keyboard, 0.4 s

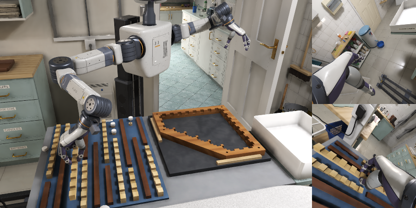R -291 621 724, 0 100 -1, -97 0 -25, 13, tips 15 34 123, 24 62 125, 6 61 124, -10 40 60, -21 40 54. L 465 421 1463, 0 100 0, -95 0 31, 96, tips 15 12 123, 21 -106 124, 4 -106 125, -13 -107 122, -28 -104 102. Base. Camera 700, 0 48 88, 100 -1 0

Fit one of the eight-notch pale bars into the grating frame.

R> d80 r18 w36 k1 q11 j2 x13 ring 0 1 -2 little 0 1 -2 L> w1
